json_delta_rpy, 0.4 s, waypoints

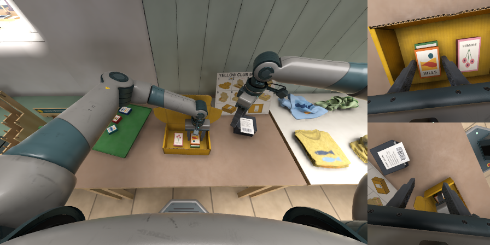R 509 -255 1070, 0 0 -100, -75 67 0, 72. L 532 -71 850, 0 0 -100, 3 100 0, 68. Base. Head 0 53. Camera 131 -2 1546, 60 0 -80, 0 -100 0

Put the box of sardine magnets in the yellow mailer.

{"right": {"position": {"x": 0.2, "y": -0.1, "z": -0.1}, "rotation": {"roll": -0.1, "pitch": 0.0, "yaw": 0.0}}, "left": {"position": {"x": -1.2, "y": 52.0, "z": 89.8}, "grip": 0.54}, "head": {"pan": 0.1, "tilt": 0.0}}
